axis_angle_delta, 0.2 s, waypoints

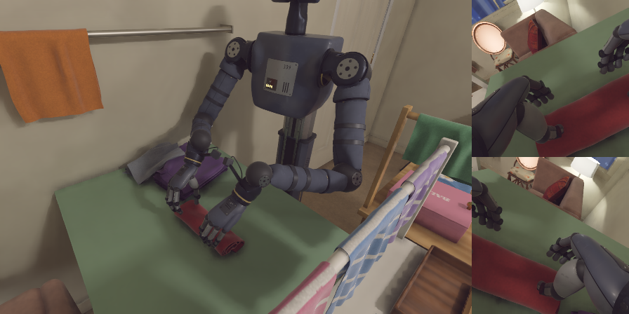R 546 -43 873, 5 24 -97, 99 -12 2, 50, tips 15 14 124, 21 79 126, 4 79 125, -13 79 122, -28 81 109. L 563 96 873, -1 -24 -97, -99 11 -2, 51, tips 15 -14 124, 21 -80 125, 4 -80 125, -12 -80 121, -28 -82 110. Base. Camera 918 458 1441, -66 -54 -53, -64 76 3

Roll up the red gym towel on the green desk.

right position: 0.1 -1.4 1.2; rotation: -0.40 -0.84 -0.37 2.7; gripper: 4.9; thumb: -0.1 0.0 0.0; index: 0.0 0.0 0.0; middle: 0.0 -0.1 0.0; ring: 0.0 0.0 0.0; little: 0.0 0.0 0.0
left position: -0.5 -0.1 0.2; rotation: 0.99 0.15 0.00 1.4; gripper: 5.7; thumb: 0.0 0.4 0.0; index: 0.0 -0.2 0.0; middle: 0.0 -0.2 0.0; ring: 0.0 -0.4 0.0; little: 0.0 -0.4 0.0
base: 0.0 0.0 0.0
